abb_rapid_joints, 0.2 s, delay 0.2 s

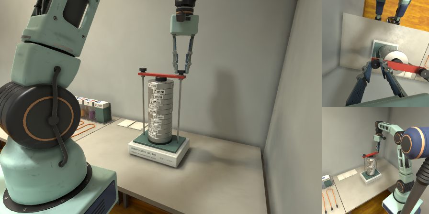R joints 18 20 3 76 -1 84 -36, 516 -141 402, 0 0 -100, -35 94 1, 29. Torso joints 345. Base. Camera -173 -297 465, 90 31 -31, 33 -94 2
MoveAbsJ [18.2,20.3,2.7,75.9,-0.7,84.2,-35.8], vmax, fine, tool0;
g_MoveTo 28.8;
Set_torso [344.8];
Set_base [0.0,0.0,0.0];

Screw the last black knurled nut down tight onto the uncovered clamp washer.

MoveAbsJ [12.4,20.4,-4.9,75.8,1.5,83.9,11.0], vmax, fine, tool0;
g_MoveTo 19.7;
Set_base [0.1,0.0,0.0];
